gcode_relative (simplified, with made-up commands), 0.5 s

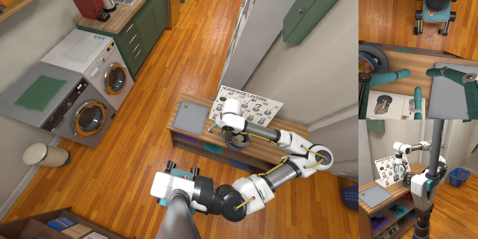R 401 -151 196, 0 0 -100, 47 88 0, 35, tips 0 -24 199, 21 12 199, -21 12 199. Base. Camera 59 6 1009, 40 11 -91, 25 -97 -1

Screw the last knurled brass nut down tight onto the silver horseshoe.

G91 G1 X71.5 Y72.7 Z-2.6 A0.2 B0.0 C20.9 S34.5
M100 (thumb) 0.0 -3.5 1.5
M100 (index) 2.4 1.8 1.3
M100 (middle) -2.4 1.7 1.3
